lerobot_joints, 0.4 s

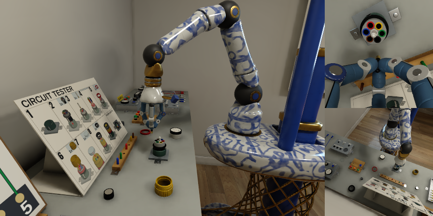R joints -19 20 13 105 -5 55 -4, 441 217 122, 1 1 -100, 78 62 2, 3, tips 0 -10 146, 7 3 146, -9 5 146. Torso joints 510. Base. Camera 301 856 390, 15 -94 -29, -99 -17 3
{"j1.pos": -18.8, "j2.pos": 19.9, "j3.pos": 13.2, "j4.pos": 104.7, "j5.pos": -5.5, "j6.pos": 55.1, "j7.pos": -4.2, "grip.pos": 2, "thumb_x.pos": 0.0, "thumb_y.pos": -10.2, "thumb_z.pos": 145.8, "index_x.pos": 6.7, "index_y.pos": 3.5, "index_z.pos": 146.1, "middle_x.pos": -8.8, "middle_y.pos": 5.1, "middle_z.pos": 145.9, "t1.pos": 509.8, "forward.pos": 0.0, "left.pos": 0.0, "turn_left.pos": 0.0}

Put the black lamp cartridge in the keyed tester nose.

{"j1.pos": -20.8, "j2.pos": 19.6, "j3.pos": 12.7, "j4.pos": 109.1, "j5.pos": -5.2, "j6.pos": 51.3, "j7.pos": 2.6, "grip.pos": 0, "thumb_x.pos": 0.0, "thumb_y.pos": -1.6, "thumb_z.pos": 141.2, "index_x.pos": -4.7, "index_y.pos": -3.0, "index_z.pos": 138.9, "middle_x.pos": 1.6, "middle_y.pos": -0.9, "middle_z.pos": 139.7, "t1.pos": 509.8, "forward.pos": 0.0, "left.pos": 0.0, "turn_left.pos": 0.0}
